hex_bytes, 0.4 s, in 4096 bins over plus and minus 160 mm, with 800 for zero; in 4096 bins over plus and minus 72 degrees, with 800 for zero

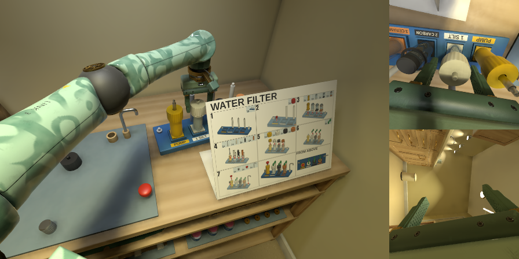R 113 681 -375, -77 -29 -57, 45 -88 -16, 110. L 13 417 527, 0 100 0, -97 0 -23, 65. Base. Camera 1425, 0 71 71, 100 0 0

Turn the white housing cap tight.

8008008008008008000007FA7FC7FE8127F8310856800800800
